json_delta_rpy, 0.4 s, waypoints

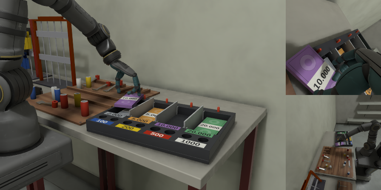R 431 -82 69, -2 8 -100, 37 -93 -8, 46, tips 18 9 104, 18 85 105, 4 51 100. Base. Camera -235 -670 324, 76 59 -29, 61 -79 -1

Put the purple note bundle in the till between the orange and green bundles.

{"arm": {"position": {"x": 0.2, "y": 0.0, "z": 0.0}, "grip": 0.47, "thumb": {"thumb_x": 0.2, "thumb_y": 0.2, "thumb_z": 0.0}, "index": {"index_x": 0.0, "index_y": 4.0, "index_z": -1.1}, "middle": {"middle_x": 0.5, "middle_y": -21.6, "middle_z": -18.0}}, "base": {"forward": -0.1, "left": -0.1, "turn_left": 0.0}}
